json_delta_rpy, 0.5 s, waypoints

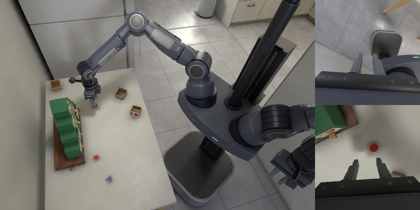R 466 -524 83, 0 0 -100, -69 -73 0, 44. L 236 322 295, 0 0 -100, 0 -100 0, 25. Base. Camera 743 190 1012, -45 -41 -80, -74 67 7

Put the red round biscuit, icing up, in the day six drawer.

{"right": {"position": {"x": -1.2, "y": -30.6, "z": -21.2}, "rotation": {"roll": 0.0, "pitch": -0.1, "yaw": -3.4}}, "left": {"position": {"x": 0.1, "y": -0.1, "z": 0.0}}, "base": {"forward": 0.0, "left": -0.1, "turn_left": 0.0}}
